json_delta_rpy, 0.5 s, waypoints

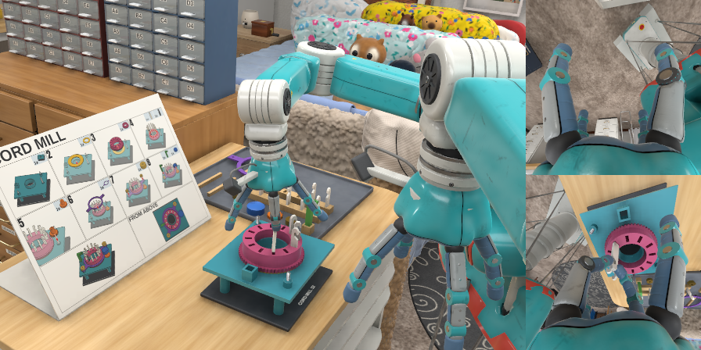R 401 -215 898, -14 0 -99, -5 -100 1, 7, tips 0 -9 123, 78 0 121, 0 11 123, -81 0 120. L 304 160 1045, 0 0 -100, 0 -100 0, 126, tips 0 73 123, 73 0 123, 0 -73 123, -73 0 123. Base. Camera 520 581 1380, -10 -89 -44, -99 9 5

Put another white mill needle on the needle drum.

{"right": {"position": {"x": -0.8, "y": -0.3, "z": -19.4}, "rotation": {"roll": -1.8, "pitch": 1.0, "yaw": -0.1}, "grip": 0.00, "thumb": {"thumb_x": 0.0, "thumb_y": 12.6, "thumb_z": -7.0}, "index": {"index_x": 0.5, "index_y": 0.0, "index_z": -0.2}, "middle": {"middle_x": 0.0, "middle_y": -16.4, "middle_z": -9.3}, "ring": {"ring_x": -4.4, "ring_y": 0.0, "ring_z": -2.6}}, "left": {"position": {"x": 0.2, "y": 0.2, "z": -0.1}}, "base": {"forward": 0.0, "left": -0.1, "turn_left": 0.0}}
